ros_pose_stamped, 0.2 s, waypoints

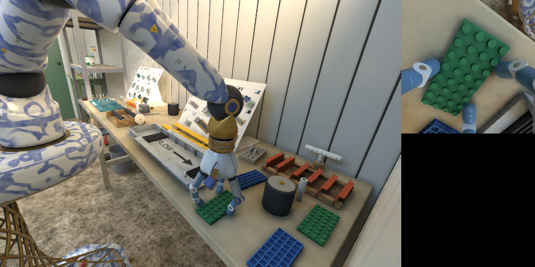R 386 -407 14, 0 -1 -100, -4 100 -1, 67, tips 0 -44 147, 34 22 146, -34 21 146. Base. Camera 107 -655 348, 60 70 -38, 77 -64 4
pose: {position: {x: 0.3855, y: -0.4068, z: 0.0145}, orientation: {x: -0.019, y: 1.000, z: -0.004, w: 0.001}}
gripper: {position: 0.0670}
thumb: {thumb_x: 0.0000, thumb_y: -0.0440, thumb_z: 0.1465}
index: {index_x: 0.0339, index_y: 0.0217, index_z: 0.1459}
middle: {middle_x: -0.0342, middle_y: 0.0214, middle_z: 0.1460}
base: {forward: 0.0000, left: 0.0000, turn_left: 0.000}

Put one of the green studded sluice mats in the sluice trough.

pose: {position: {x: 0.3854, y: -0.4060, z: 0.0252}, orientation: {x: -0.019, y: 1.000, z: -0.004, w: 0.001}}
gripper: {position: 0.0521}
thumb: {thumb_x: 0.0000, thumb_y: -0.0342, thumb_z: 0.1452}
index: {index_x: 0.0299, index_y: 0.0137, index_z: 0.1449}
middle: {middle_x: -0.0302, middle_y: 0.0144, middle_z: 0.1450}
